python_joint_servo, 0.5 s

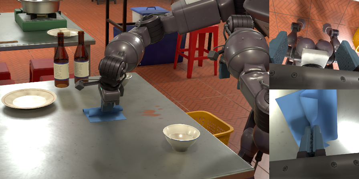R joints 108 46 -66 73 -120 99 -124, 837 -167 658, -3 -35 -94, -9 -93 35, 2. L joints 98 46 -51 144 78 -115 111, 490 64 802, 0 0 -100, 0 -100 0, 94. Torso joints 27. Camera 1309 1192 1273, -36 -86 -36, -93 38 3
right.servo_j([1.886, 0.806, -1.155, 1.272, -2.086, 1.734, -2.171])
right.gripper.move(0.002)
left.servo_j([1.718, 0.804, -0.887, 2.510, 1.370, -2.011, 1.942])
left.gripper.move(0.094)
torso.move(0.027)

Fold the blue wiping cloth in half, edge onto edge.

right.servo_j([1.875, 0.789, -1.162, 1.251, -2.094, 1.708, -2.173])
right.gripper.move(0.020)
left.servo_j([1.716, 0.805, -0.886, 2.510, 1.369, -2.010, 1.941])
